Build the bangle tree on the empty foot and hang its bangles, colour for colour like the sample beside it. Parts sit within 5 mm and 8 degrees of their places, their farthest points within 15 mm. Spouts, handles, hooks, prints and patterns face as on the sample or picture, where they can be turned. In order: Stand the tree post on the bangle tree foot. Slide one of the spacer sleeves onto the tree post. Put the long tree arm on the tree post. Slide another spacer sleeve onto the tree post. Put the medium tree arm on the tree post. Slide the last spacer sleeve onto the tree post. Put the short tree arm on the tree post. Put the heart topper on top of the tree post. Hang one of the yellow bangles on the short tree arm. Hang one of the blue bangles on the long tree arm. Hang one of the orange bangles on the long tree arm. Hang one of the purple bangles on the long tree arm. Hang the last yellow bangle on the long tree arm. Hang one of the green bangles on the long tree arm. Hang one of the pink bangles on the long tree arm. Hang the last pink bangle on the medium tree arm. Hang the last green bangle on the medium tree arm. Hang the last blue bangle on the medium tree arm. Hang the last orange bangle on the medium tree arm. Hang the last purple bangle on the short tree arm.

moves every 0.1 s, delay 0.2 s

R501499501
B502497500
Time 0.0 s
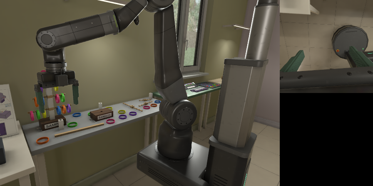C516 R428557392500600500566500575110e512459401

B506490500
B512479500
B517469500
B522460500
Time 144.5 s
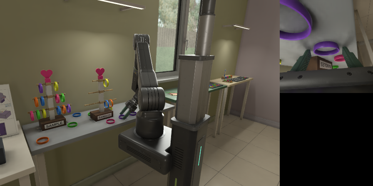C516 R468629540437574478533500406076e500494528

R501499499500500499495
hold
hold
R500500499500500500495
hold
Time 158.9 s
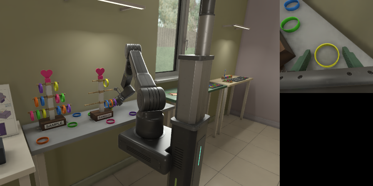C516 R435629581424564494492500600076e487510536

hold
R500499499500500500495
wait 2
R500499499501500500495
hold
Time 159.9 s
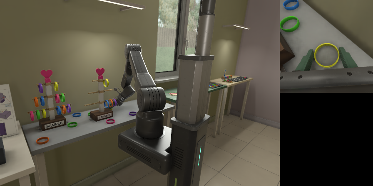C516 R435629581424564494492500600061e487510536

hold
R500494499
R500486499500500500495
R495473498501499497500
R487461497503498492500
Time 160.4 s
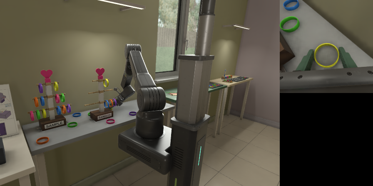C516 R435628581424564494492500600060e487509536

R479454495505498488500
R474454492506497484500
R471456489506497483500
R469458486507497482500
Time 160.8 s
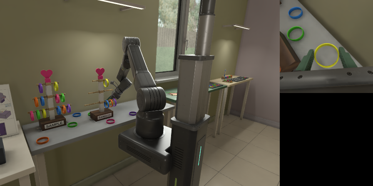C516 R430614580430572495490497599060e483497526

R469462483509497482500
R468466480510498483500
R468473477510499483500
R468480475511499483500
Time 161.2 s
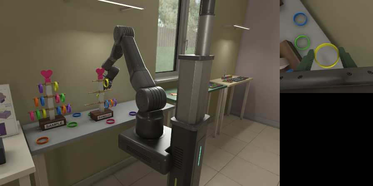C516 R418596575451587501484490598060e474484508

R468486473513500484500
R468491472514500486500
R471494471515500487500
R475497469515501488500
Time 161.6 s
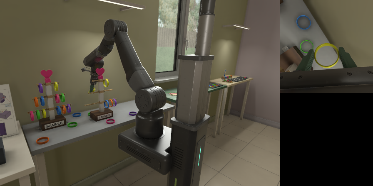C516 R404587565474595516478478595060e464479492

R482500466516501489500
R489503462518501490500
R495506460519501492500
R500509459518501493500
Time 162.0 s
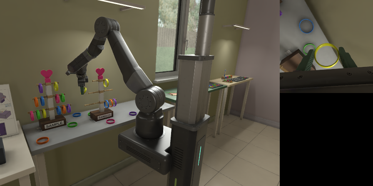C516 R393586551491592537474462589060e455479480

R504513460518501493500
R507516461519501494500
R509519464519501494500
R511521469519501495500
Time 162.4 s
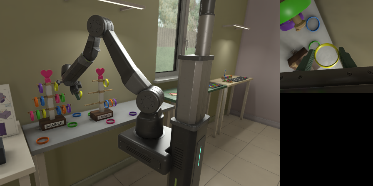C516 R392590534502579561469442576060e449480468

R513522476518500495500
R515520483516500496500
R514516489512500497500
R511511494508500498500
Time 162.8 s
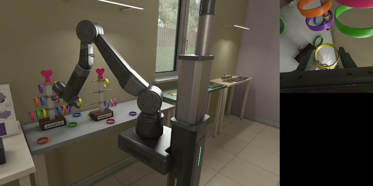C516 R396599520507559581464426557060e438488460

R507506497504500499500
R504502499
hold
hold
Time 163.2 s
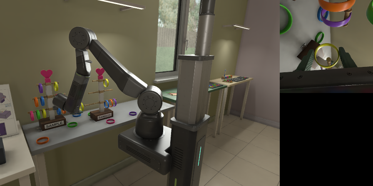C516 R401604517509547588462420547060e432494458

hold
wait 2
R503499501
hold
hold
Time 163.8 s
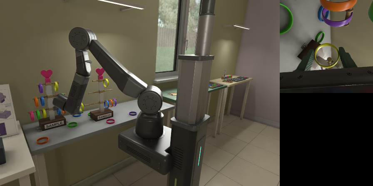C516 R401604517509547588461420547060e432494458

R502500500
hold
R502499501
R506499504
R512499509500501499500
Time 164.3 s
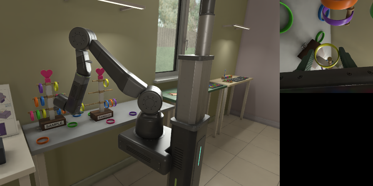C516 R401605517509547588461420547060e432494458

R521500516
R529501522501500500500
R532501525
R531500524500500500500
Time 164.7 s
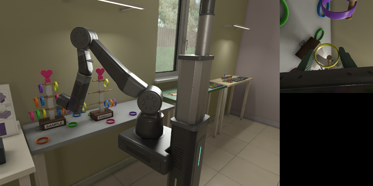C516 R406605521510547588461421547060e433493462

R527501520
R522503516
R514505510
R507507505
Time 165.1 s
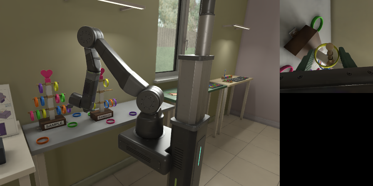C516 R418605531510547588461420546060e438492472

R503505501
hold
hold
hold
